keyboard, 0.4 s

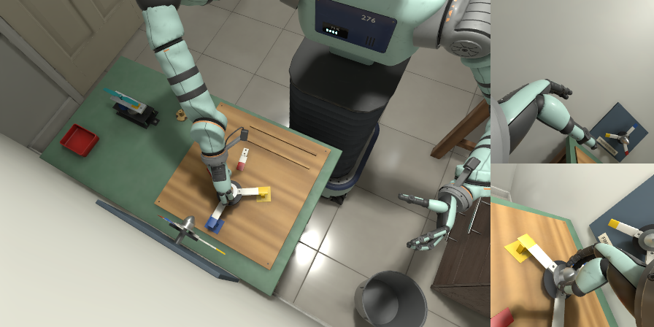R -138 813 255, -1 100 1, 7 1 -100, 28, tips 13 19 105, 20 60 106, 5 59 105. L 260 689 140, -99 -11 1, -1 12 99, 81, tips 13 10 103, 18 -89 104, 3 -89 105. Base. Camera 867, -11 92 37, 99 11 0

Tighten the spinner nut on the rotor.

R> d1 r1 s2 q18 x1 L> d1
